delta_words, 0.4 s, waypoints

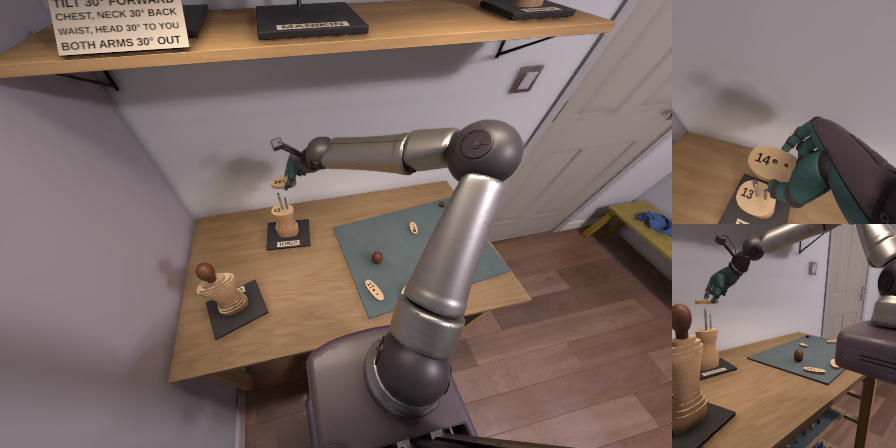R -159 543 608, -48 88 -6, -11 1 99, 27, tips 14 18 124, 14 75 125, 6 45 63, -10 43 56, -22 41 51. Base. Camera 805, 0 79 62, 100 0 0

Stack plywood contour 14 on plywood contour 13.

R left 14 down 5 near 29 close 15t501517497i503483497m500500500r500500500l500500500 B500500500
